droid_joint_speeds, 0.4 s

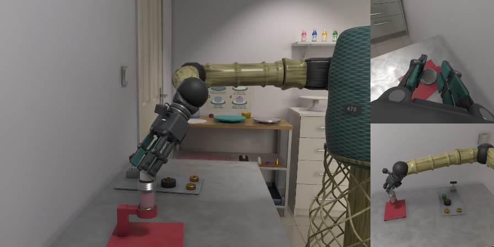R joints 89 40 87 97 51 64 64, 934 -133 210, 67 4 -74, 7 -100 1, 35. Torso joints 664. Camera 1332 584 448, -58 -80 -16, -81 59 1

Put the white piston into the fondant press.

[-0.03, -0.01, -0.02, -0.02, -0.03, -0.03, 0.01, 0.52, 0.000]
